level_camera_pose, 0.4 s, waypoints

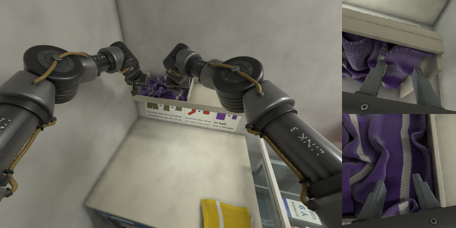R 37 399 667, 4 78 62, 100 0 -7, 44. L -149 401 692, 13 82 56, -97 0 22, 44. Base. Head 0 40. Camera 978, 0 65 76, 100 0 0
R509600417504578562600500493044 L463600423513582556403500522044 B500500500 E500500

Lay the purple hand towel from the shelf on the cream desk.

R510604417504579561600500493044 L463604423
